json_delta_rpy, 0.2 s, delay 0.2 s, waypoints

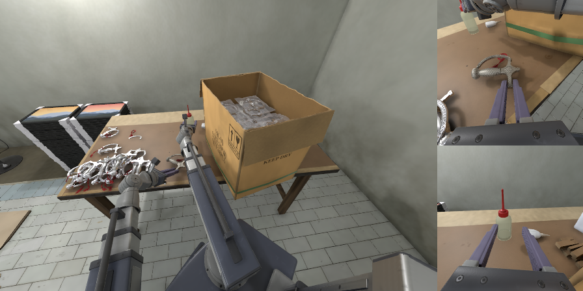R 628 -598 111, 60 -76 -26, -79 -60 -8, 53. L 468 -310 35, 11 -81 -58, -99 -13 0, 12. Camera 10 -68 640, 44 -59 -68, -80 -60 0

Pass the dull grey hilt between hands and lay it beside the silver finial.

{"right": {"position": {"x": -0.1, "y": 0.1, "z": 0.0}, "rotation": {"roll": -0.1, "pitch": 0.7, "yaw": 0.0}}, "left": {"position": {"x": -16.2, "y": 21.4, "z": -1.7}, "rotation": {"roll": 1.1, "pitch": -0.1, "yaw": 0.0}, "grip": 0.00}}
